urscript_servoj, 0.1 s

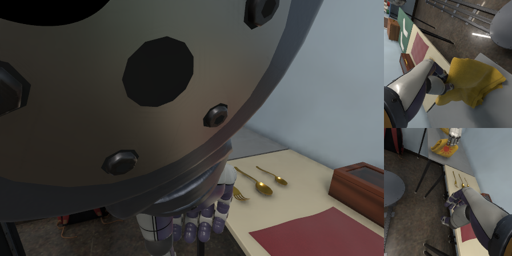R joints 55 102 -49 119 127 -67 -50, 369 -370 963, 0 0 -100, 43 90 0, 27, tips 15 26 125, 21 68 126, 4 68 126, -12 68 121, -27 70 109. L joints 77 50 -66 126 83 -82 -25, 446 137 929, 32 28 -91, 1 96 30, 0, tips 15 -38 126, 22 -51 126, 3 -49 127, -13 -47 121, -27 -49 110. Torso joints 598. Camera 347 -525 1142, 24 92 -31, 97 -25 0
servoj([0.9579, 1.7836, -0.8530, 2.0795, 2.2159, -1.1690, -0.8747]) # right
rq_move(183) # right
set_thumb([0.015, 0.026, 0.125]) # right
set_index([0.021, 0.068, 0.126]) # right
set_middle([0.004, 0.068, 0.126]) # right
set_ring([-0.012, 0.068, 0.121]) # right
set_little([-0.027, 0.070, 0.109]) # right
servoj([1.3435, 0.8696, -1.1575, 2.2029, 1.4425, -1.4272, -0.4367]) # left
rq_move(255) # left
set_thumb([0.015, -0.038, 0.126]) # left
set_index([0.022, -0.051, 0.126]) # left
set_middle([0.003, -0.049, 0.127]) # left
set_ring([-0.013, -0.047, 0.121]) # left
set_little([-0.027, -0.049, 0.110]) # left
set_torso([0.598])

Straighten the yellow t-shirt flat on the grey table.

servoj([0.9582, 1.7842, -0.8523, 2.0810, 2.2152, -1.1690, -0.8733]) # right
rq_move(182) # right
set_middle([0.004, 0.068, 0.125]) # right
set_ring([-0.012, 0.068, 0.122]) # right
set_little([-0.027, 0.071, 0.109]) # right
servoj([1.3384, 0.9359, -1.1002, 2.2232, 1.4932, -1.3824, -0.4535]) # left
set_thumb([0.019, -0.073, 0.109]) # left
set_index([0.019, -0.032, 0.118]) # left
set_middle([0.004, -0.039, 0.121]) # left
set_little([-0.028, -0.050, 0.109]) # left
